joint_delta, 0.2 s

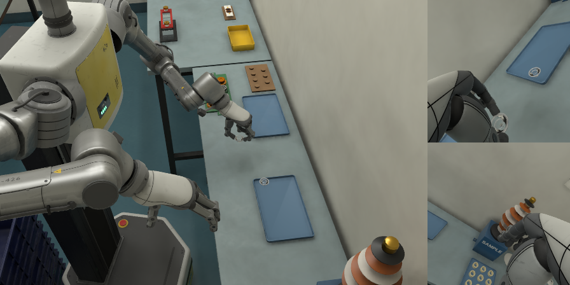R joints 78 123 -72 131 -82 46 -159, 419 -377 1241, 5 1 -100, 98 18 5, 104, tips 9 -10 133, 25 112 135, 7 113 135, -11 113 131. L joints 3 41 -42 130 2 -72 49, 469 212 885, 5 -1 -100, -99 16 -5, 16, tips 16 -28 122, 18 -72 123, 7 -47 72, -11 -45 64. Torso joints 835. Base. Camera 577 -823 1920, -14 69 -71, 99 16 -3

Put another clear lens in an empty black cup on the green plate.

R500500501500500502500500 L428553549527501538517485t500495499i501505498m500500501r500500500 B500500500
